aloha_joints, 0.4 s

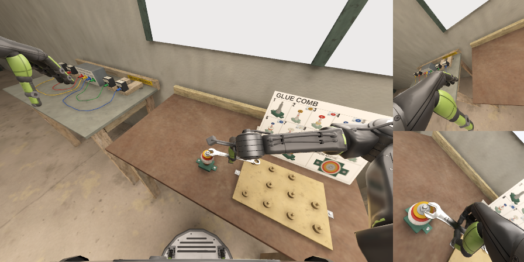R joints 89 44 -103 131 46 -87 105, 412 -143 85, -5 2 -100, 97 -22 -5, 5, tips 18 32 107, 18 60 108, 7 44 65, -10 42 58, -22 41 52. L joints 105 74 -62 103 86 -98 27, 433 391 381, 0 0 -100, -100 0 0, 96, tips 15 12 123, 21 -106 124, 4 -106 125, -13 -107 122, -28 -104 102. Torso joints 453. Base. Head 0 46. Camera 103 1 561, 69 0 -72, 0 -100 0
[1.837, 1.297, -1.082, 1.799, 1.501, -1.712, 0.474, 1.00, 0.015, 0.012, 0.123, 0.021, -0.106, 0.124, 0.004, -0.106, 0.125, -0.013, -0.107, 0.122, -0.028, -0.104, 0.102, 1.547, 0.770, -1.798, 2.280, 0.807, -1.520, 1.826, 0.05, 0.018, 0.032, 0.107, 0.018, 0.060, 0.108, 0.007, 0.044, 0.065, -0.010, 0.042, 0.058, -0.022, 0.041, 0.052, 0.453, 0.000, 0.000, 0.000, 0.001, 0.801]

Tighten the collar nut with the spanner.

[1.837, 1.297, -1.082, 1.799, 1.501, -1.712, 0.474, 1.00, 0.015, 0.012, 0.123, 0.021, -0.106, 0.124, 0.004, -0.106, 0.125, -0.013, -0.107, 0.122, -0.028, -0.104, 0.102, 1.545, 0.760, -1.795, 2.277, 0.808, -1.526, 1.831, 0.00, 0.018, 0.034, 0.105, 0.019, 0.055, 0.107, 0.007, 0.044, 0.065, -0.010, 0.041, 0.058, -0.021, 0.040, 0.053, 0.453, 0.000, 0.000, 0.000, 0.002, 0.800]
